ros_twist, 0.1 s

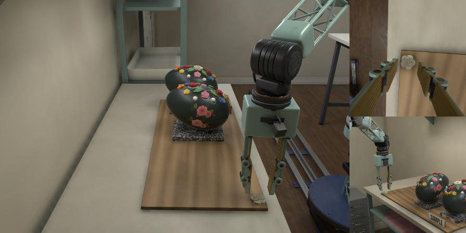R 766 730 925, 0 0 -100, 100 -6 0, 51. Base. Camera 966 1412 1446, 3 -90 -43, -100 -3 -1

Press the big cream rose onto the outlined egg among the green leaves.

twist: {linear: {x: 0.000, y: 0.000, z: -0.044}, angular: {x: 0.00, y: 0.00, z: 0.00}}
gripper: {position: 0.051}
cmd_vel: {linear: {x: 0.000, y: 0.000}, angular: {z: 0.00}}
